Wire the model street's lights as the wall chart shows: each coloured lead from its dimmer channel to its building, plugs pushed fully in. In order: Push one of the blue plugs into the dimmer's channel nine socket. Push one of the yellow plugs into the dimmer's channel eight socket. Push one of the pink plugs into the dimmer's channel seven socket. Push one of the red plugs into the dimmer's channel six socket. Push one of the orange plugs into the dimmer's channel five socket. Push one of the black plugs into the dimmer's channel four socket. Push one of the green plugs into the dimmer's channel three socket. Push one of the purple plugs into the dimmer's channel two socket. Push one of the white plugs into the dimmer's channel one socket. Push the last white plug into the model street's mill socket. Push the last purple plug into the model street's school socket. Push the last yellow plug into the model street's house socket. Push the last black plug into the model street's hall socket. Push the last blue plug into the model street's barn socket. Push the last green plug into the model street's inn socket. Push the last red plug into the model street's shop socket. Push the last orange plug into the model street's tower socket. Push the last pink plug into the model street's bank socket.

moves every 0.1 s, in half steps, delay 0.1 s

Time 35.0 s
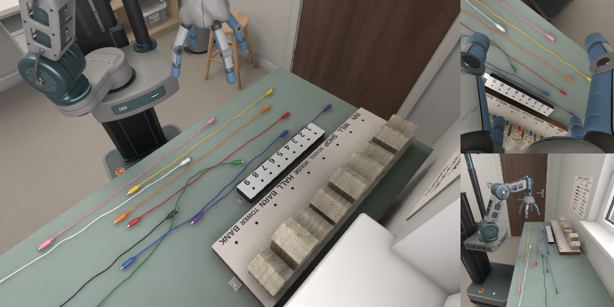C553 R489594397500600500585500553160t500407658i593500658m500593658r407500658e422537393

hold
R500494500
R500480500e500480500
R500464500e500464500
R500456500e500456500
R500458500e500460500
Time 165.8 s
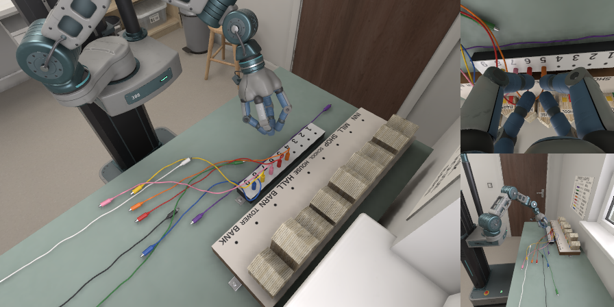C553 R523634376525588459593467486014t500483655i516500655m500516655r484500655e445543403

R431498447518534511500
R431502441519532510500
R431502444519532507500
R430498442521534505500
R431500441521534505500e464498460
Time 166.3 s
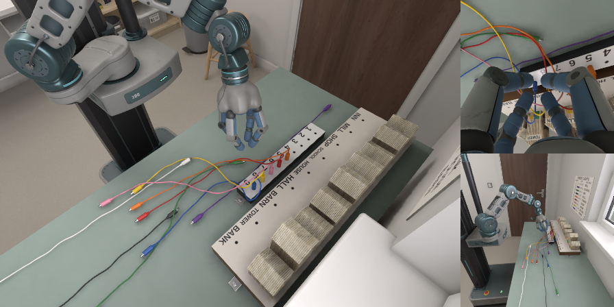C553 R504634362507595470586479453023t500479658i520500657m500521657r479500657e437539394

R431500441520532504500
R430500442520532501500
R430500442521532500500
R430500442521532500500
R430500442520534498500
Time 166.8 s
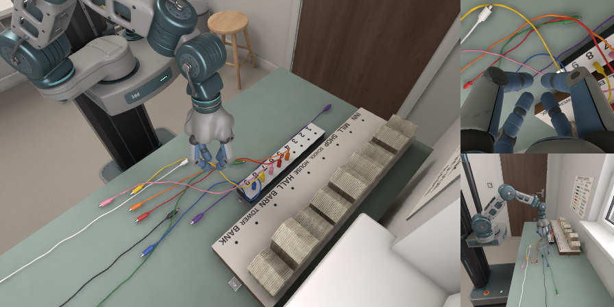C553 R485634347498599488567492427023t500479658i520500657m500521657r479500657e426539382

R430500442520534495500e451506458
R428500444520532495500e451514458
R428500444519532494500
R430502442520532493500
R427502442519532491500
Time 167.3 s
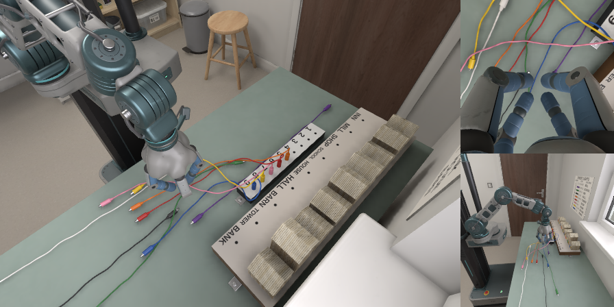C553 R466634332501600506541505409023t500479658i520500657m500521657r479500657e414541370

R427500442518532490500
R433506450518532490500
R446518457518532487500
R466530474516530488500
R488540492512526489500
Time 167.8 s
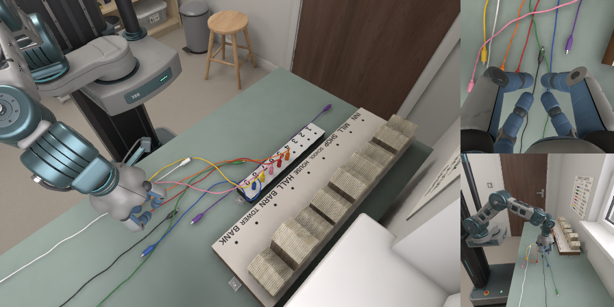C553 R449637319515597520514518403023t500479658i520500657m500521657r479500657e402545358

R504542504509518492500
R507536507506512495500
R504526504503510495500
R503518503502508496500e493516498
R503512503e497512500
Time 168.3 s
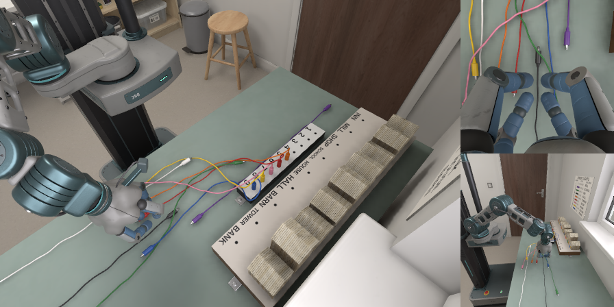C553 R449646320524594523501524403023t500479658i520500657m500521657r479500657e401549355

hold
R501500501500500500500
hold
hold
R507508505
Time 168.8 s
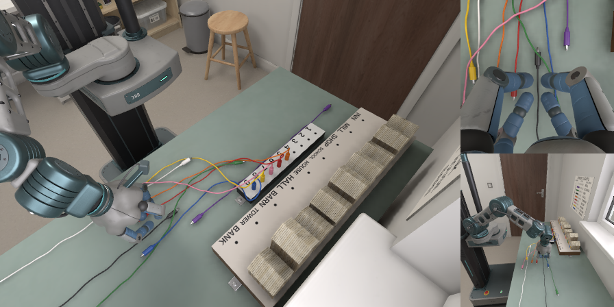C553 R450647320525594523500524403023t500479658i520500657m500521657r479500657e401549355

R513518512
R519530521
R521536527500498500500
R520534522
R513528515
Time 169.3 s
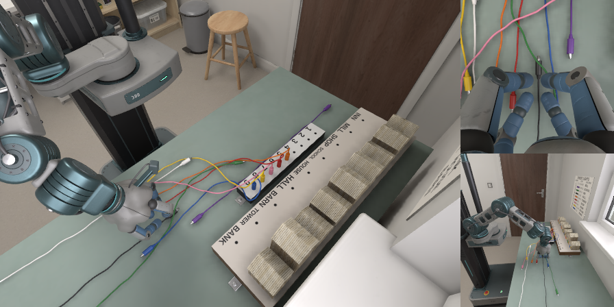C553 R454653325524594524501524403023t500479658i520500657m500521657r479500657e404552355

R508522509
R504518504
R501514501
R501510501
R510504505
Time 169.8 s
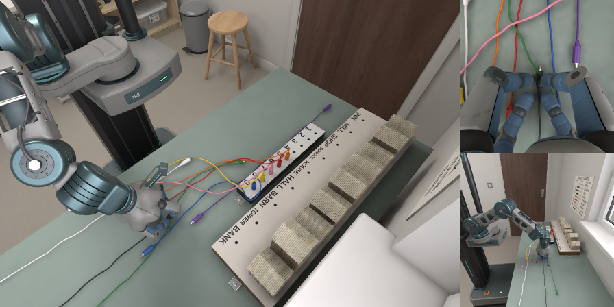C553 R455659326524594524501524403023t500479658i520500657m500521657r479500657e406554355

R519500510
R520500514
R520500517
R520500520
R522500518
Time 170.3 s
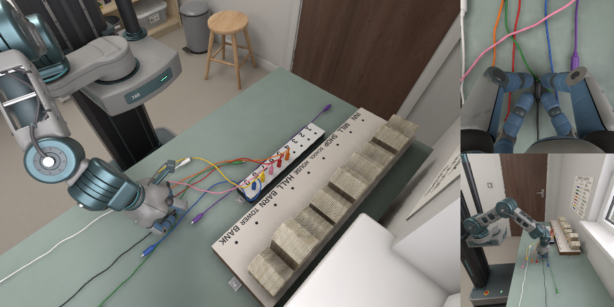C553 R460659330525594524501524403023t500479658i520500657m500521657r479500657e409553356

R520500517e508500512
R520500520e509504510
R520498520
R520498517
R520502517
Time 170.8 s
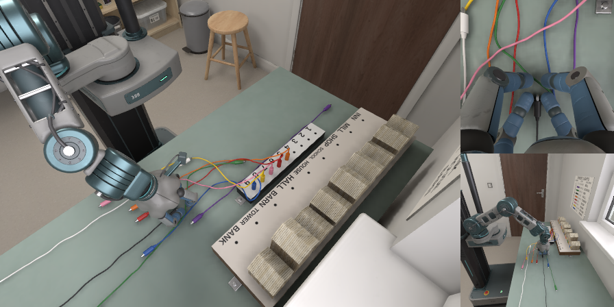C553 R466659335524594524501524403023t500479658i520500657m500521657r479500657e412553358

R520498517
R511490509
R497480500
R484470488
R473464476
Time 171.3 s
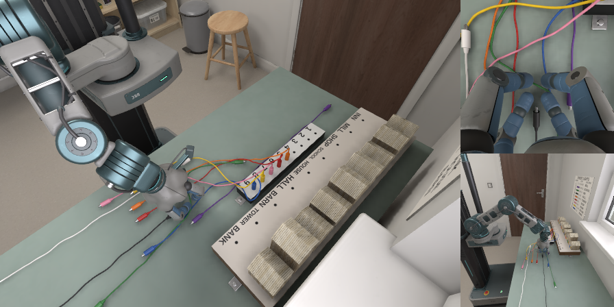C553 R468656337525594524501524403023t500479658i520500657m500521657r479500657e412550360

R454466458
R442472444
R443480449
R456486459e473508484
R468490470e479510489
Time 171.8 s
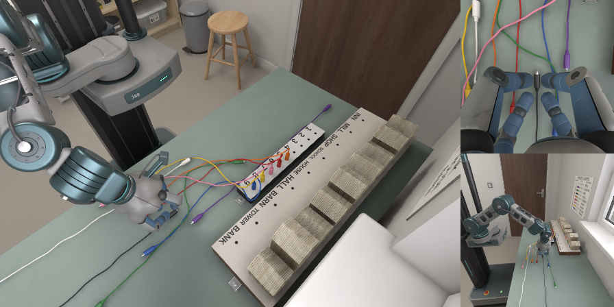C553 R455648325525594524501524403023t500479658i520500657m500521657r479500657e403549356

R474492477
R483494483
R489494488
R495498494
hold
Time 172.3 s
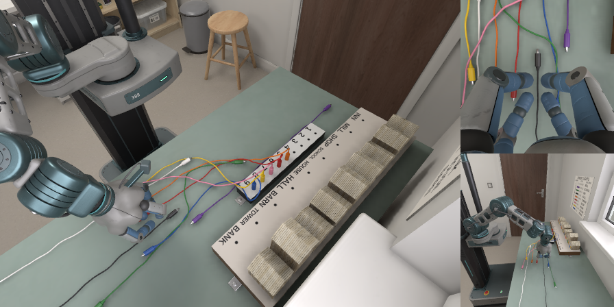C553 R450647320525594524501524403023t500479658i520500657m500521657r479500657e401549355

R500500500
hold
R501500501
R509510510
R520520520
R531530529500502500500
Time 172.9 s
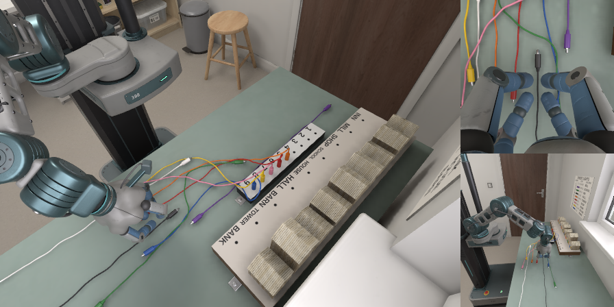C553 R452649322525594524501524403023t500479658i520500657m500521657r479500657e402550355

R538534533
R532532530
R521528521
R512522511
R505518506
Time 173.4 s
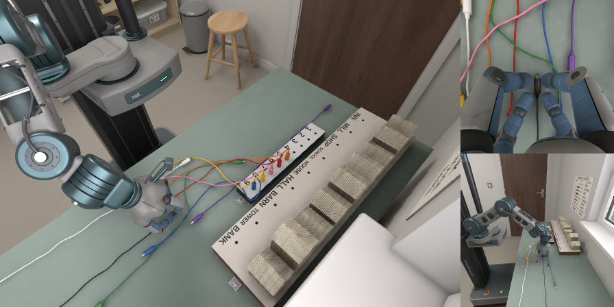C553 R459657328525594523500524403023t500479658i520500657m500521657r479500657e408552356

R504514504
R503510503
hold
hold
R500500500t500505500i496500500m500496500r504500500
hold
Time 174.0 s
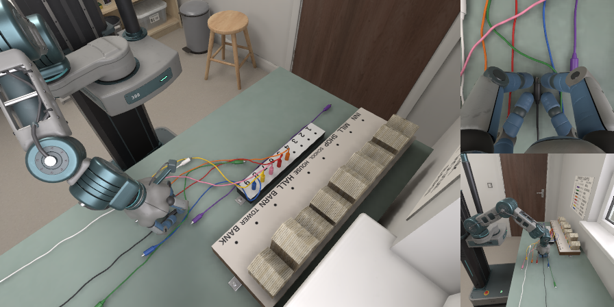C553 R460659329525594523500524403023t500479658i520500657m500521657r479500657e409553355

Rt500505500i495500500m500496500r504500500
Rt500505500i495500500m500495500r504500500
Rt500505500i495500500r505500500
Rt500506500i495500500m500495500r505500500
Rt500506500i495500500m500494500r506500500
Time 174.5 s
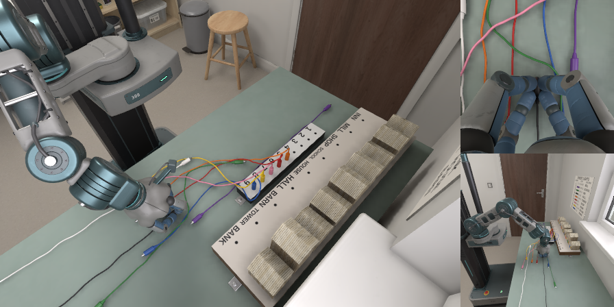C553 R460659329525594523500524403009t500488658i513500657m500516658r484500658e409553355

Rt500506499i495500500m500493499r507500499
Rt500505499i494500500m500492499r508500499
Ri494500499m500491498r509500498
Rt500506497i493500496m500492496r508500496
R501504501t500507496i491500495m500490494r511500494
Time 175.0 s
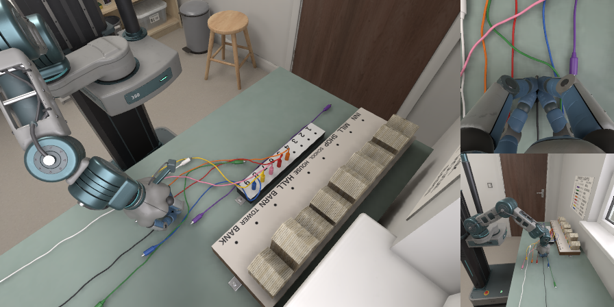C553 R459659329525594523500524403004t500491659i511500660m500514660r486500660e408553356

Rm500490495
R501504501t500506497i492500496
hold
hold
R501502501t500505497i493500496
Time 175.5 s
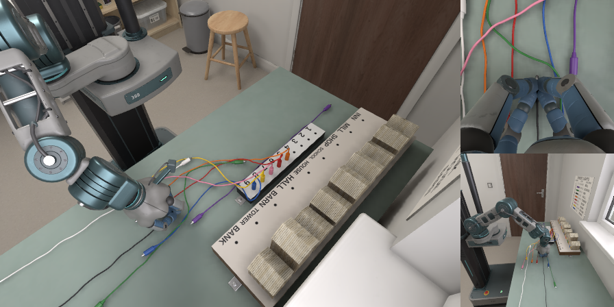C553 R459659329525594523500524403004t500491659i511500659m500514659r486500659e408553356

R501498501
R501492501e496504504
R501484501r510500496
R499476501
R500472500i494500497
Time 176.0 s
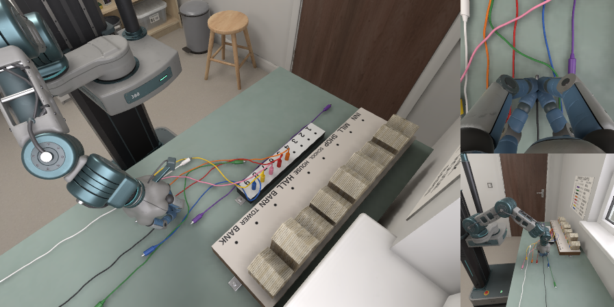C553 R460656329525594523500524403003t500491658i511500659m500513659r487500659e407552357

R499472499i494500496
R500482500t500505497
Rt500504497
Ri494500497
R500500500i495500497
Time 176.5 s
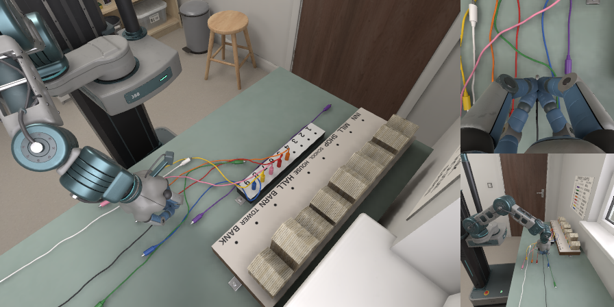C553 R460652329525594523500524403003t500491658i511500658m500513659r487500660e407550358

R500496500t500504498
R500482500499500499500
R503466503496502496500
R520462520495504491500
R545470538493504490500i495500497
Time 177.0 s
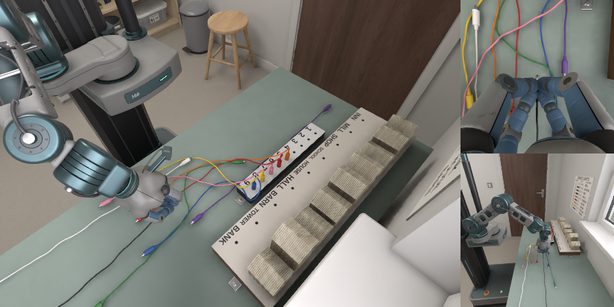C553 R461646330529594521499522402003t500491658i512500658m500513659r487500660e405546361

R566482553493502490500t500503498
R577492562492502488500i496500497e522488542
R578496567492504488500
R580496568491504487500i496500498
R583496568489504488500
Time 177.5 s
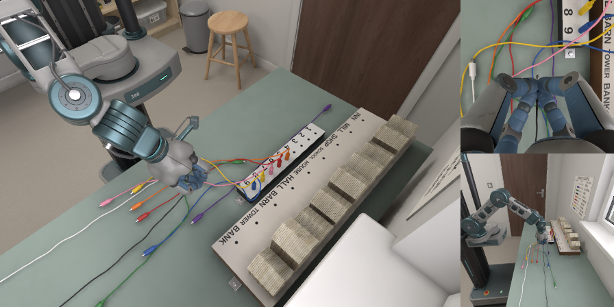C553 R482643347539591513498515401004t500490657i512500657m500513659r487500660e412541372

R583496568491504490500
R581496567492504488500e532498541
R581498567491504487500
R581496567489504488500t500503498i496500498
R583494568489504488500
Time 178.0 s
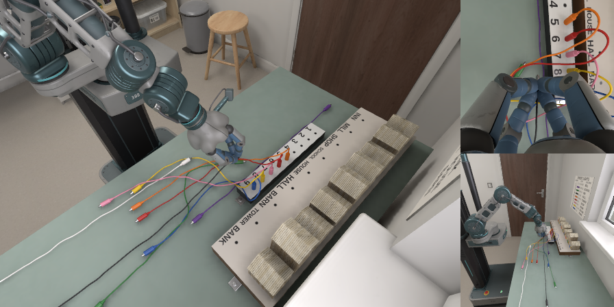C553 R504642365549587503495506400004t500490657i512500657m500513659r487500660e422540384

R581496567489504488500
R581496567489504488500e541512543
R583496568489504488500e543516545
R583498568489504488500e547520544
R581498567491504490500e549522542
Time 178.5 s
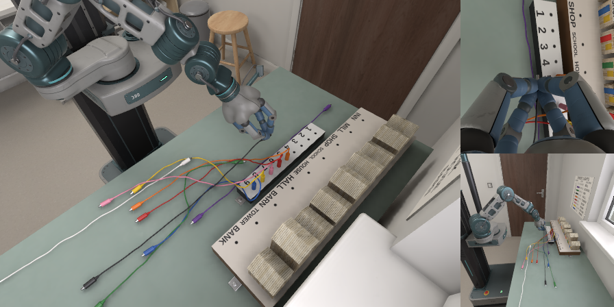C553 R527641383557582494492498400004t500490657i512500657m500513659r487500660e434543395

R580500563491504490500
R567512545492504491500
R550526520495502494500
R531530499
R518530490499500499500
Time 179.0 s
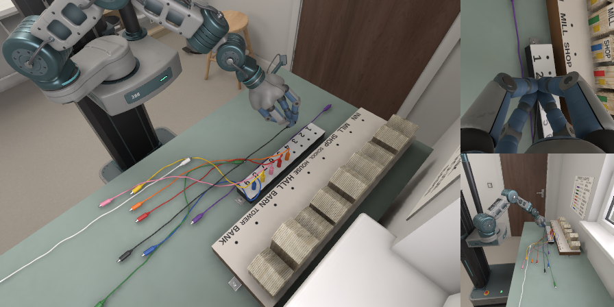C553 R543645392562578488489493401004t500490657i512500657m500513659r487500660e446550401

R511528488499500499500
R508526488
R508520491
R505514493502498496500
R502508496
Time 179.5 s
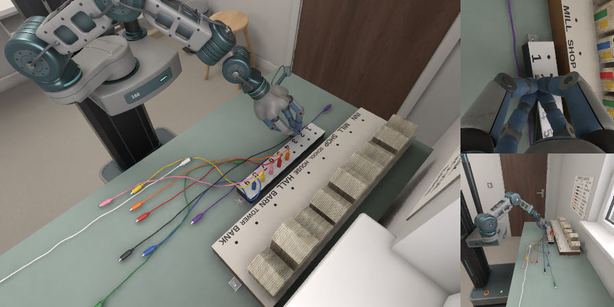C553 R546651389563577488490493401004t500490657i512500657m500513659r487500660e449555399

R499506496503498497500t500502499
R500504497503498497500t500498499i500500499m500495496r505500496
R500506497502498496500t500491500i508500500m500501497r499500497
R500506497503496495500t500487500i512500500m500506498r494500498
R499506496505494493500i510500501m500506499r493500499
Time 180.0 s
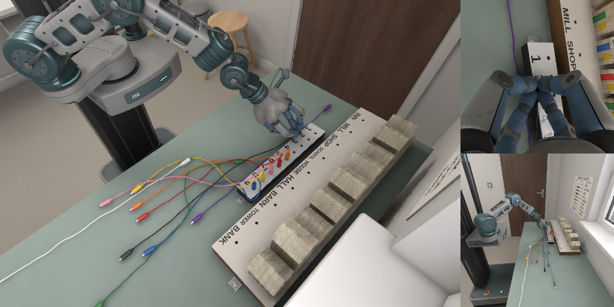C553 R546652389566574491492496400014t500482657i518500657m500514657r486500657e449556397

R497508494509492489500t500495500i505500500m500506500r493500500
R497508494512488484500t500500501i501500500m500505500
R496510493514484480500i499500500m500504501r499500500
R495512494517482477500t500502500i498500500r501500500
R495512494517482477500e484542452
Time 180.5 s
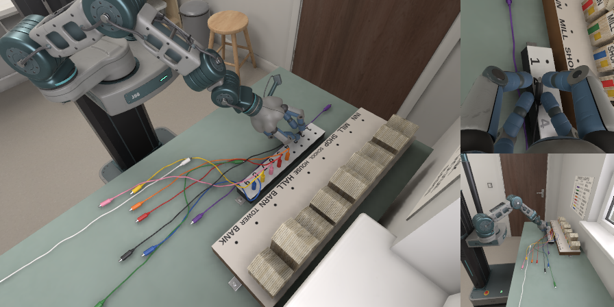C553 R546653388578563507504506400024t500478658i522500657m500521657r480500657e446560389

R495514494517484477500m500501501
R496510496517484477500t500501500i499500500
R496510496515484481500i499500500m500499501
R497508497509490489500t500501500
R500508500504496496500t500504500i496500500m500502500r499500500
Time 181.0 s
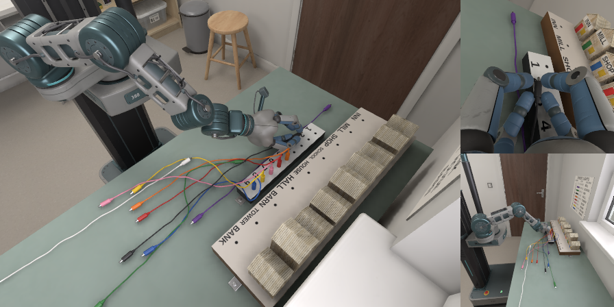C553 R545654387586546523518516403021t500480657i520500657m500520657r480500657e444571378

Rt500505500i496500500m500502500
R501506501t500502500i498500500m500499500r500500501
Rt500503498i494500497m500491497r509500497
R500504503t500509494i485500491m500482492r518500491
R500502503t500514491i477500485m500474485r527500484
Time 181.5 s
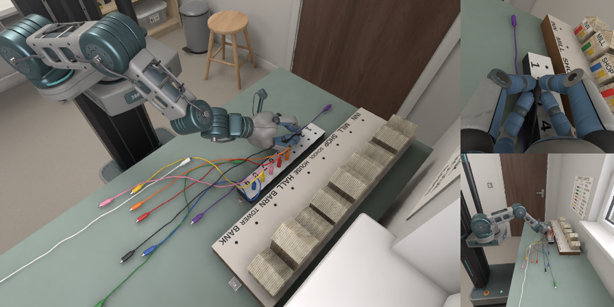C553 R545654387586545524518516403011t500487655i512500654m500517656r482500657e444572378

R500500503t500515491i477500484m500471481r530500480
R499498501
R497496503r529500480
R497494503
R498490504
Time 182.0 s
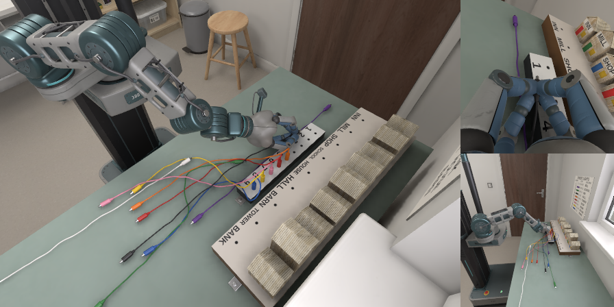C553 R544654387586546524518517403006t500490653i508500652m500515655r484500656e443571378

R497486505498502504500
R495480510495504507500
R492476512494506508500
R492474512494506508500
R492476512494506511500
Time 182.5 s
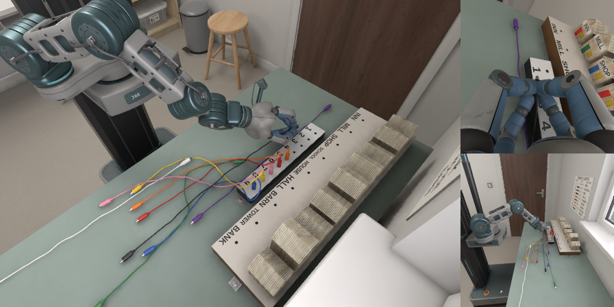C553 R543648390584551519514514402006t500490653i508500652m500515655r484500656e442562383

R494480511494506511500r529500481
R498488507495504507500
R499494501
hold
R500500500m500472481
